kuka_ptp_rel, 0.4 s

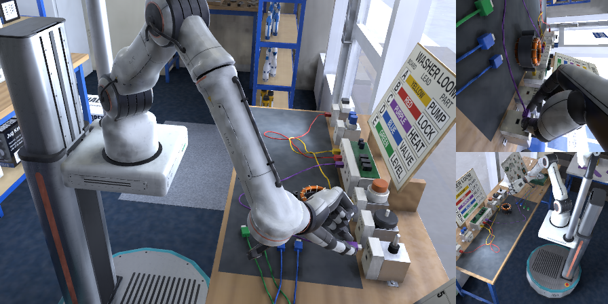R joints 43 41 100 -86 -79 5, 649 -232 932, 77 3 -64, 0 100 5, 4, tips 21 48 176, 22 84 178, 9 64 88, -14 61 79, -31 60 72. Torso joints 573. Base. Camera 434 -894 1555, -9 85 -52, 99 12 3

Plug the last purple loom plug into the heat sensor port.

PTP_REL {A1 -0.21, A2 2.14, A3 -1.28, A4 0.08, A5 0.12, A6 -0.92}
GRIP(0.0)
